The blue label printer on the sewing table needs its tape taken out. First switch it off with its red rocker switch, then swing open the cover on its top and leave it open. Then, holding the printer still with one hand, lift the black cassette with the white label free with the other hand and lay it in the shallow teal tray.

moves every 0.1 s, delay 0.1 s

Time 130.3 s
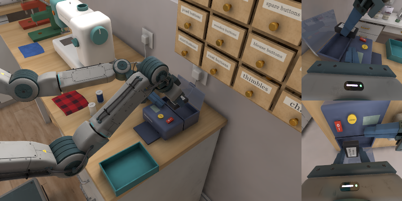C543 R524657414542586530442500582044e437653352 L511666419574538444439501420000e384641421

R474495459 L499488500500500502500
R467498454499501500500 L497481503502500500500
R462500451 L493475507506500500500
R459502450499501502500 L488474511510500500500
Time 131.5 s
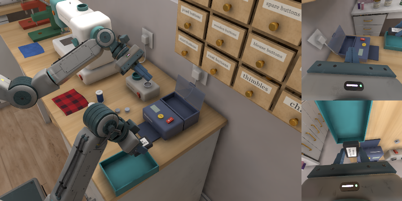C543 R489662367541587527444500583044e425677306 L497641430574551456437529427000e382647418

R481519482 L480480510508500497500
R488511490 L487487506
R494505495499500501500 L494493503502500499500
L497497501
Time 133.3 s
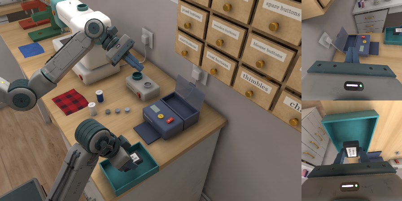C543 R482672360536590524445500583044e418681294 L491634434576552461438537431000e380650418

R497516500499501501500
R497511500499500501500
R498508500
R499506500
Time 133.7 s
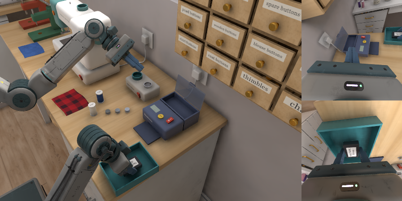C543 R481679360535591523446500584044e414683294 L491634434576552461438537431000e380650418

R499505500
R499503500
hold
hold
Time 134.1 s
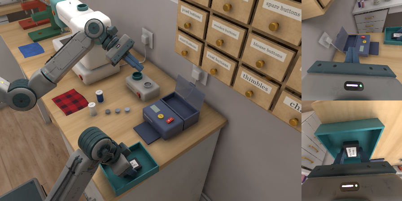C543 R481680360535591523445500584044e412683294 L491634434576552461438537431000e380650418

R499501500500500501524
hold
hold
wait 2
R499499500500500500500
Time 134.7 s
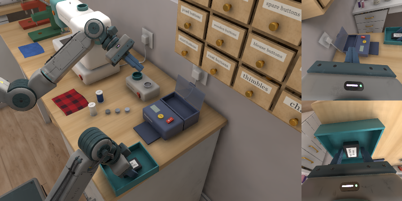C543 R481681360535591523445500584067e412683294 L491634434576552461438537431000e380650418

hold
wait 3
R499498500
R498494500500500499500
R498488500501500498500
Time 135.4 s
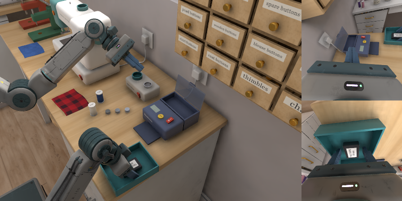C543 R481681360535591523445500584068e412683294 L491634434576552461438537431000e380650418

R499478500502500497500
R499470500502500496500
R499463500503500495500
R499459500504500493500
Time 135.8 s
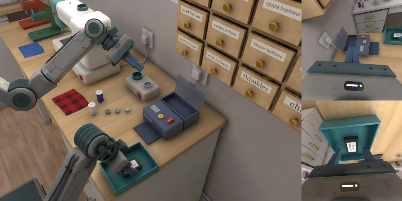C543 R481674360538589525445500584068e415682293 L491634434576552461438537431000e380650418

R499453500506500491500
R499448500508500488500
R499449500508500487500
R499454500508500488500
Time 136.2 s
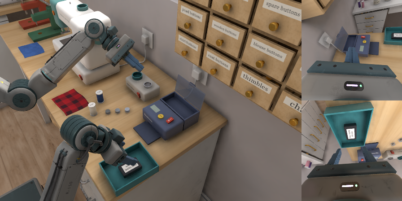C543 R481658360548582531446500584068e421678291 L491634434576552461438537431000e380650418

R499465500506500491500
R498476500504500494500
R499487500
hold
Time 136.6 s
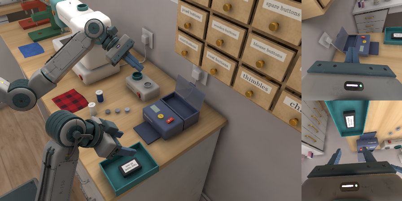C543 R481647360556575536446500584068e425675288 L491634434576552461438537431000e380650418

hold
hold
hold
hold
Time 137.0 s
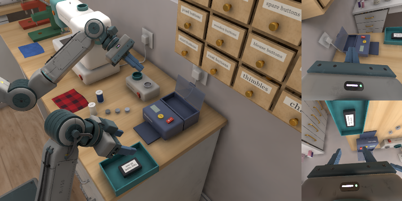C543 R481646360556574537446500584068e426675288 L491634434576552461438537431000e380650418

hold
hold
hold
hold
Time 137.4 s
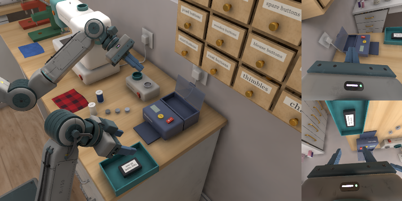C543 R481646360556574537446500584068e426675288 L491634434576552461438537431000e380650418

done
